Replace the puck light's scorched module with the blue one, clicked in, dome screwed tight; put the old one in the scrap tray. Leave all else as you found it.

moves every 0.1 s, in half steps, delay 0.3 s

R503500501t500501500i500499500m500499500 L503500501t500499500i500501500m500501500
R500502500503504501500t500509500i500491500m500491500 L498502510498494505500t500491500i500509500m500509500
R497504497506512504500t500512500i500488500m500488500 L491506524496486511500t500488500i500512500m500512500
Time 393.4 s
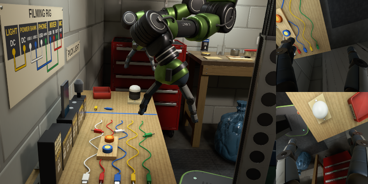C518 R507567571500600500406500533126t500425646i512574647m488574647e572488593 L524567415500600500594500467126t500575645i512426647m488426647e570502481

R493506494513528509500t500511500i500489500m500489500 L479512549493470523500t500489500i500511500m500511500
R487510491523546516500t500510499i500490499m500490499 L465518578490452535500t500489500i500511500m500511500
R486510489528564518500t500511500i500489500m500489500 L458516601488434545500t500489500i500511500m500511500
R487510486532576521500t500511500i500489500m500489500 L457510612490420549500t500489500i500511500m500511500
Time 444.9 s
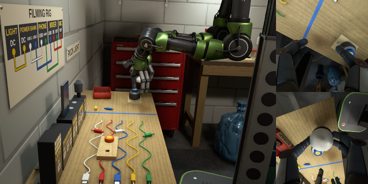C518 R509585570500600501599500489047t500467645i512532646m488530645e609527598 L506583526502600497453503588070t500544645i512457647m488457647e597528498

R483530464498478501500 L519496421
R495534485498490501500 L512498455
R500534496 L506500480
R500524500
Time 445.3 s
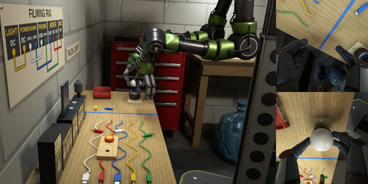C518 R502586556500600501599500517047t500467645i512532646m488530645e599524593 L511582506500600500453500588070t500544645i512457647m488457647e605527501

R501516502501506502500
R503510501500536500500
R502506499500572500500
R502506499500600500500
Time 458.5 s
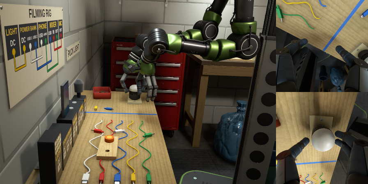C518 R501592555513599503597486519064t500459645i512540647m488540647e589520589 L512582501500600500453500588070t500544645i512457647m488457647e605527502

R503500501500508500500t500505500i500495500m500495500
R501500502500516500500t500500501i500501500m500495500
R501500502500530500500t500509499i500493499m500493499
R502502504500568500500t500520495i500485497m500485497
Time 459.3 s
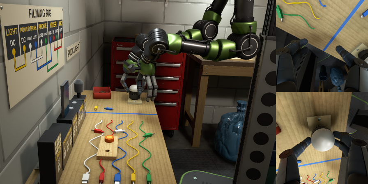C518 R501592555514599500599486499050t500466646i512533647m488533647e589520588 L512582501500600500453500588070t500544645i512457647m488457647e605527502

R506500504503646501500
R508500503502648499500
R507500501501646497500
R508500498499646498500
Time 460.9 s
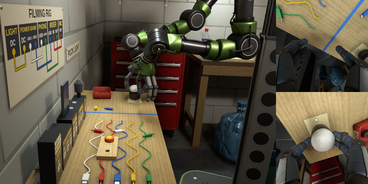C518 R502593555486599505404485525048t500467645i512532646m488532646e570508584 L512582501500600500453500588070t500544645i512457647m488457647e605527502

R495502498496646502500
R496500500498646501500
R496500500498642501500
R496500500499616503500
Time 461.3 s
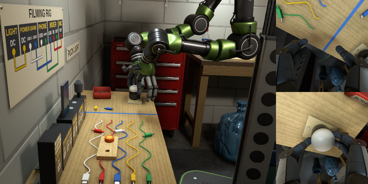C518 R502593555494599514457485589048t500467645i512533646m488532646e577514588 L512582501500600500453500588070t500544645i512457647m488457647e605527502

R498500501497584503500
R498500501499560503500
R498500501499548503500
R498500501501534502500
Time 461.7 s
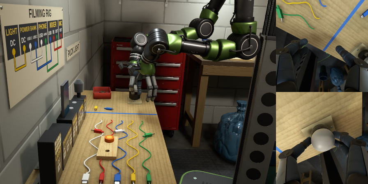C518 R501593555506599514535485592048t500467645i512533646m488532646e585518590 L512582501500600500453500588070t500544645i512457647m488457647e605527502

hold
hold
hold
hold
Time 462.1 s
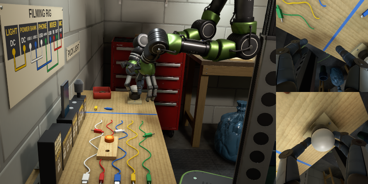C518 R501593555509599511562486577048t500467645i512533646m488532646e587519590 L512582501500600500453500588070t500544645i512457647m488457647e605527502

R501500502498496501500t500514497i500488498m500489498
R501500502498494501500t500499500i500499500m500499500
R501500502500494500500t500498500i500501500m500501500
R501502502501488502500t500497500i500502500m500502500
R503502501501456502500t500497500i500503500m500503500
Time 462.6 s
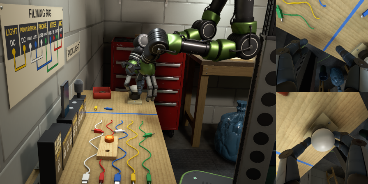C518 R501593555509599511565486575048t500467645i512533646m488532646e587519590 L512582501500600500453500588070t500544645i512457647m488457647e605527502

R503502501500422500500t500495500i500506500m500506500
R504502500500398500500m500507500
R504500498500388500500i500503500m500505500
R506500499500386500500t500498501m500502500
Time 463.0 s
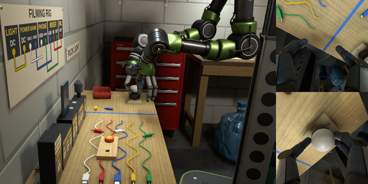C518 R501593555508599512558486580054t500464645i512536647m488535647e587519590 L512582501500600500453500588070t500544645i512457647m488457647e605527502

R504500500499392498500
R504500500497424499500
R502500499497460499500
hold
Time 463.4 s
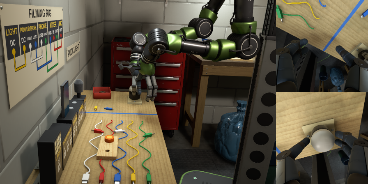C518 R501593555499599515500485599063t500460645i512540647m488540647e582517590 L511582501500600500453500588070t500544645i512457647m488457647e605527502

hold
hold
R501502502500502500500t500504500i500496500m500496500
R501502502500504500500t500505500i500495500m500495500
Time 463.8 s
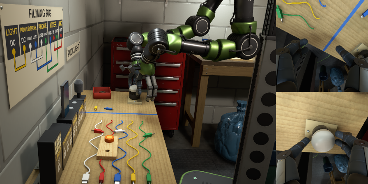C518 R501593555495599513467486593064t500459646i512540647m488540647e579515589 L512582501500600500453500588070t500544645i512457647m488457647e605527502

R501502502500506500500t500505500i500495500m500495500
R503500501500508500500t500505500i500495500m500495500
R503500501500508500500t500505500i500495500m500495500
R503500501501506502500t500501500i500495500m500495500
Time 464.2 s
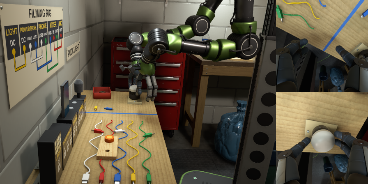C518 R501593555495599513468486594057t500462646i512537647m488537647e578514589 L512582501500600500453500588070t500544645i512457647m488457647e605527502

R503502501501506502500t500502500i500499500m500499500
R503502501500506500500t500512497i500492498m500492498
R503502501500518500500t500523493i500485496m500484496
R501502502500530500500t500529490i500479494m500478494
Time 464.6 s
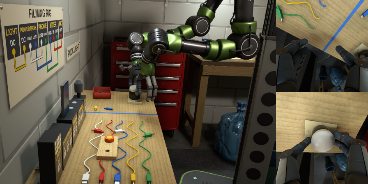C518 R501593555496599513472486595052t500464646i512533647m488534647e579515589 L512582501500600500453500588070t500544645i512457647m488457647e605527502

R501500502500540500500t500527491
R501500502500544500500t500527491i500478494m500478494
R501500502500546500500i500478495
R501500502498546501500
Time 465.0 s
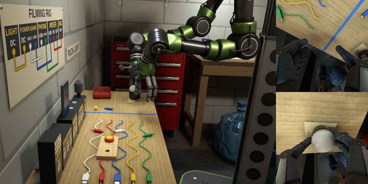C518 R501593555497599514480486597049t500467645i512532646m488533646e580515589 L511582501500600500453500588070t500544645i512457647m488457647e605527502

R501500502498544501500
R501500502498542501500
R503500501500530500500
hold
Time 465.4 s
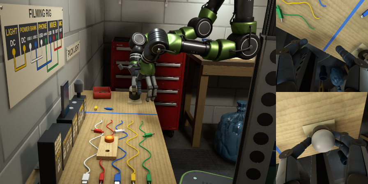C518 R501593555502599514509486599048t500467645i512532646m488533646e582517590 L512582501500600500453500588070t500544645i512457647m488457647e605527502

hold
hold
hold
R503498501500510500500
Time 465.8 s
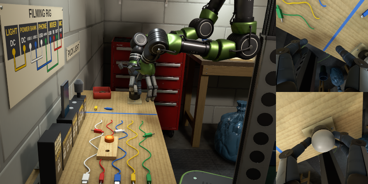C518 R501593555504599514525486596048t500467645i512532646m488533646e584518590 L512582501500600500453500588070t500544645i512457647m488457647e605527502

R503498501500520500500
R503498501500528500500
R503498501498530501500
R503498501499532503500
R503498501499532503500
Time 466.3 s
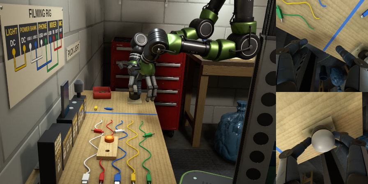C518 R501593555505599514532486594048t500467645i512532646m488533646e584518590 L511582501500600500453500588070t500544645i512457647m488457647e605527502

R503498501500532500500
R503498501500530500500
R502498499500530500500
R502498499500530500500
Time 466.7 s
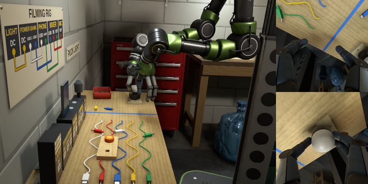C518 R501593555506599512549486586048t500467645i512532646m488533646e586519590 L511582501500600500453500588070t500544645i512457647m488457647e605527502

R502498499498522501500
hold
hold
hold
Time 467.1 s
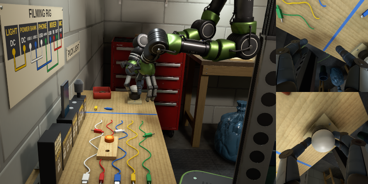C518 R501593555509599511562486577048t500468645i512532646m488533646e587519590 L511582501500600500453500588070t500544645i512457647m488457647e605527502

R502498499500510500500
R502498499500520500500
R502498499500526500500
R503498501499530503500
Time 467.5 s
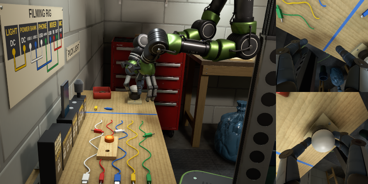C518 R501593555509599511565486575048t500467645i512532646m488533646e587519590 L512582501500600500453500588070t500544645i512457647m488457647e605527502

R502498499499530503500
R502498499498528501500
R502498499500520500500
hold
